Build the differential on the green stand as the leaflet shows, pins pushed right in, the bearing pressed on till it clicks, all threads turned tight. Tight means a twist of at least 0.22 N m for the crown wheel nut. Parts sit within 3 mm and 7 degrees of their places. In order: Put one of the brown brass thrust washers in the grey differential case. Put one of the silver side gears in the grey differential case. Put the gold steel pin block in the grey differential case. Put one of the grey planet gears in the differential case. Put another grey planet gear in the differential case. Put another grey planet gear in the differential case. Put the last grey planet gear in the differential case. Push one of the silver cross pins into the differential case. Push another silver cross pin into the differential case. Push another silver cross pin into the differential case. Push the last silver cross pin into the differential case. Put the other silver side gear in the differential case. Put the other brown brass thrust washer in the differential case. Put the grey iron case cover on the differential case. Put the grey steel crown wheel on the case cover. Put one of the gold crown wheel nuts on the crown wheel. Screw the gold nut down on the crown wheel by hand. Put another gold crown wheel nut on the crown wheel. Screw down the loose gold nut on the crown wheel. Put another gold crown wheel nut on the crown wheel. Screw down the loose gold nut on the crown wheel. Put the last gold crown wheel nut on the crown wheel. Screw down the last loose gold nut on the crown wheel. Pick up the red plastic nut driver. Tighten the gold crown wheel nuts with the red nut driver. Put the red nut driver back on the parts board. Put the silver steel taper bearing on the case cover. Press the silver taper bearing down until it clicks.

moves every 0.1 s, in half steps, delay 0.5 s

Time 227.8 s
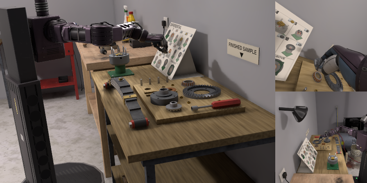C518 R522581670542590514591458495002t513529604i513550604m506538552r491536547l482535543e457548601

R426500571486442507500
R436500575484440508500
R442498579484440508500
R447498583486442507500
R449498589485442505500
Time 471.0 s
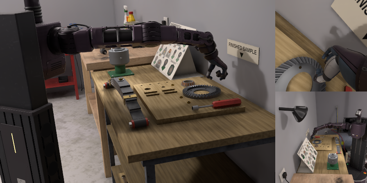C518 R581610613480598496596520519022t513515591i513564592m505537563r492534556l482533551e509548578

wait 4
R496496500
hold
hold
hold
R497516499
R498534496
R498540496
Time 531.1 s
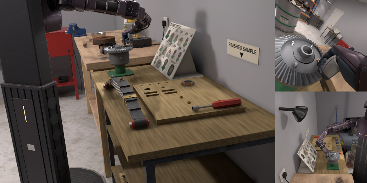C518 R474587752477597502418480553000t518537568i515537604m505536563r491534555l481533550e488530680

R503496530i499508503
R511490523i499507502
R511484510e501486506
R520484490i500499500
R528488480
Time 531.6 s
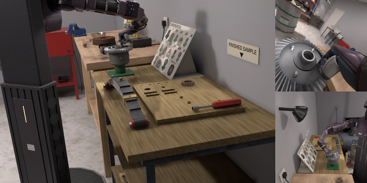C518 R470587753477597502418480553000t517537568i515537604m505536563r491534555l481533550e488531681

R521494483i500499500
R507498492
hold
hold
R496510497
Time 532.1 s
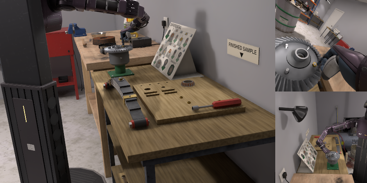C518 R475584754477597502418480553000t518537568i514541605m505536563r491534555l481533550e488529682

R493520495
R486516489
R481504487
R475500490
R472498498
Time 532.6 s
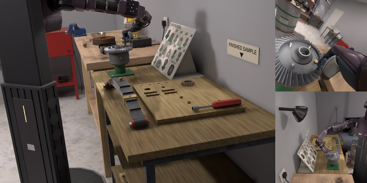C518 R476585753477597502418480553000t518537568i515540604m505536563r491534555l481533550e488529682

R474498510i499503501
R481498520
R492498526
R506496526i499504502
R512488521i499505501
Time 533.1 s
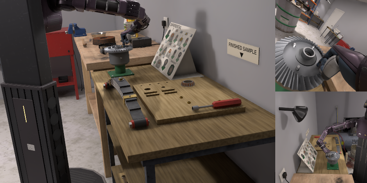C518 R473587751477597502418480553000t517536568i515536603m505536563r491534555l481533550e488530679

R511482510i499503501
R520484490i500502501
R528490480i500499500e506488488
R519506480
R503518488
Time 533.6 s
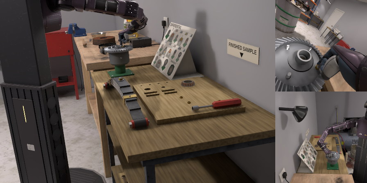C518 R471586756477597502418480553000t518537568i514541605m505536563r491534555l481533550e487531683

R489516490
R481504489
R473500491
R471498496
R474498510
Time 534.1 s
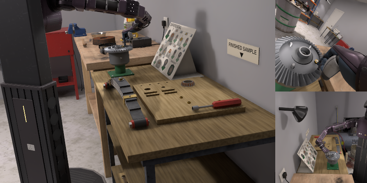C518 R476586752477597502418480553000t518537568i514541605m505536563r491534555l481533550e488530682

R481498520
R492498526i499506502
R505496529i499507502
R511488523i499506502
R510482511i499505501
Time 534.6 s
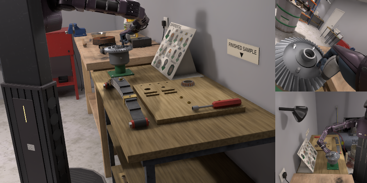C518 R471587751477597502418480553000t517536568i516534602m505536563r491534555l481533550e488530679

R518484491i500499500
R528490480i500499500
R522506481i500497499
R503518488
R489516490
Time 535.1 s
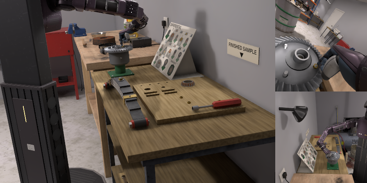C518 R472585756477597502418480553000t518537568i514543606m505536563r491534555l481533550e487530683

R479506488
R475498490e506492486
R474498497i500502501
R476498509i499505502
R481498520
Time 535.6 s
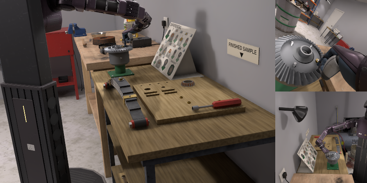C518 R475587752477597502418480553000t518537568i515538604m505536563r491534555l481533550e488531681

R492498526i498508503
R504498527i499506502
R510490522i499504501
R509482509
R520482490i500499500
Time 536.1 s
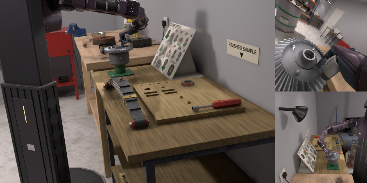C518 R470587752477597502418480553000t517536568i515536603m505536563r491534555l481533550e488530680

R530490479i500499500
R521508479
R503518488i500498499
R489516490
R480506490
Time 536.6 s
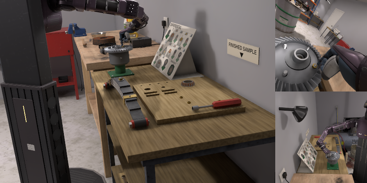C518 R473584755477597502418480553000t518537568i514543605m505536563r491534555l481533550e487529683

R473500491i500500501
R472498498
R476498509
R483498519i499507503e496496515
R492498526i498508503
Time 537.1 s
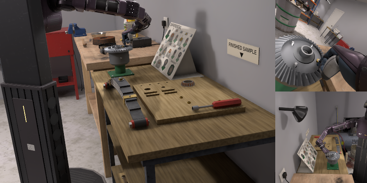C518 R474587752477597502418480553000t518537568i515537603m505536563r491534555l481533550e488530680

R504496527i499507502
R510490522i499504501
R508482512
R505478506i500501500
R503482505
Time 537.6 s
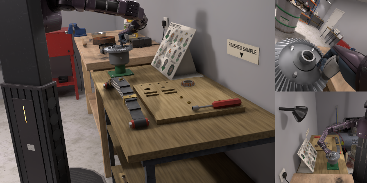C518 R470587753477597502418480553000t517536568i515539604m505536563r491534555l481533550e488530681

R500490504
R499496503i500501500
hold
Ri500501500
Ri500501500
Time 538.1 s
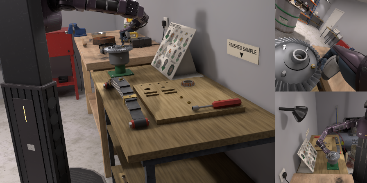C518 R472583757477597502418480553000t518537568i515539604m505536563r491534555l481533550e487529684

Ri500501500
Ri500501500
R497500499i500501500
hold
Ri500501500
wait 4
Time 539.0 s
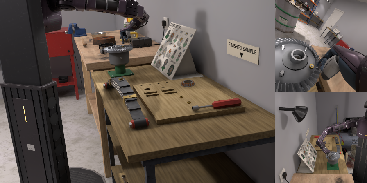C518 R472583757477597502418480553000t517536568i515537603m505536563r491534555l481533550e487529685

hold
R504500489
R511502481
R516504477
R513504481
R505512487
R496520491
R489516490
R481506489
R476498492
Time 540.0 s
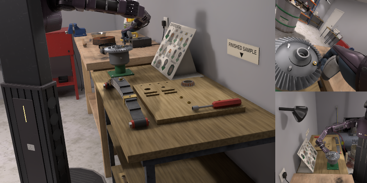C518 R475584753477597502418480553000t517536568i515537603m505536563r491534555l481533550e488529682

R474498497
R477498507i499503501
R484500517e497496512
R493498523i499504501
R505496524
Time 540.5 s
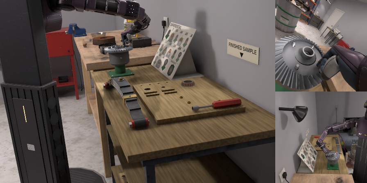C518 R473587751477597502418480553000t517536568i515536603m505536563r491534555l481533550e488530679

R510490522i499504501
R512484512i499505501
R523484493
R530490479i499503501
R520504477
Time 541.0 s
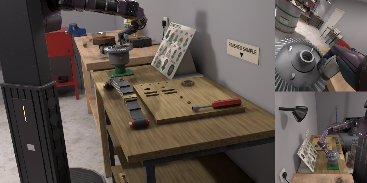C518 R470587754477597502418480553000t517536568i515539604m505536563r491534555l481533550e487530682

R502518486i500500501
R489516490500500500500
R480506490i500499500
R475500490
R472500498
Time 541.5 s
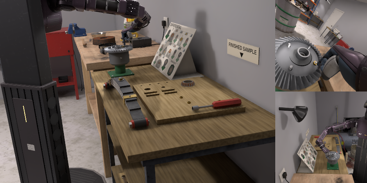C518 R475584753477597502418480553000t518537568i514540605m505536563r491534555l481533550e488529682

R476500509i499505502
R483500519
R494498525i499506502
R504496527i499506502
R510490520i499504501e496490515
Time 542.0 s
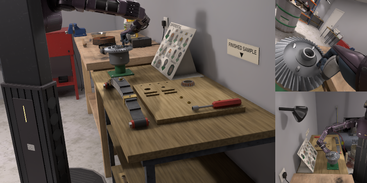C518 R472587751477597502418480553000t518537568i515536603m505536563r491534555l481533550e488530678

R511482508i499503501
R520482490i500501500
R530490479i500500501
R521506479i500498500
R503518488
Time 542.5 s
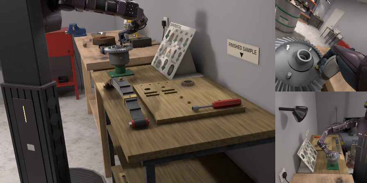C518 R471586756477597502418479553000t518537568i514541605m505536563r491534555l481533550e487530683

R489516490
R480506490
R475500490500500500500i500499500
R472500498i500501501
R476500509
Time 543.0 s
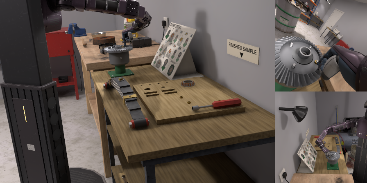C518 R476586752477597502418479553000t518537568i514540605m505536563r491534555l481533550e488530681

R483500519i499505502
R494498525i499507503
R505496529i498509503
R510490522i499505502
R511482510i499503501
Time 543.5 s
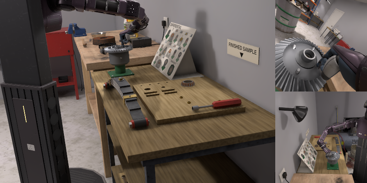C518 R471587751477597502418479553000t517536568i516534602m505536563r491534555l481533550e488530679

R520482490i500501500
R529490477i500498500e506486486
R519506480e504496489
R503518488
R489516490
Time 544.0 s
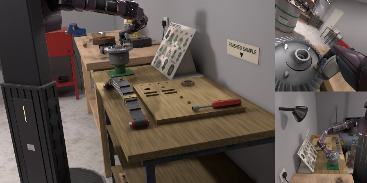C518 R471585756477597502418479553000t518537568i514542605m505536563r491534555l481533550e487530683

R481504489
R476500492
R472500498i500502501
R476500509i500502501
R483500519
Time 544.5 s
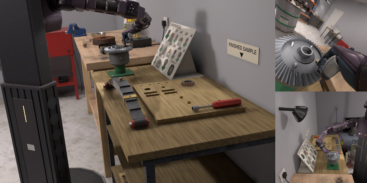C518 R475587752477597502418479553000t518537568i515538604m505536563r491534555l481533550e488530681

R494498525i499505502
R504496527i498509503
R509490523i498507502
R507484514i499503501
R506480508i500501500
